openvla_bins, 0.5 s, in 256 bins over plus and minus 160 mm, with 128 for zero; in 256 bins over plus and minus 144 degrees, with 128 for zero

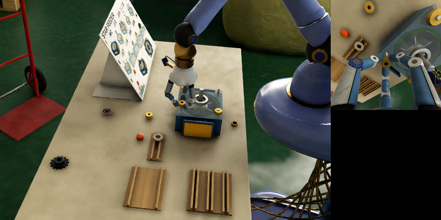R 54 -26 1447, -3 79 61, 98 -9 16, 21, tips 0 -17 146, 16 8 145, -18 10 145. Base. Camera 980, 4 -79 -61

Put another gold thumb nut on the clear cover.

128 131 132 128 128 128 10 128 128 128 128 128 128 128 128 128 128 128 128
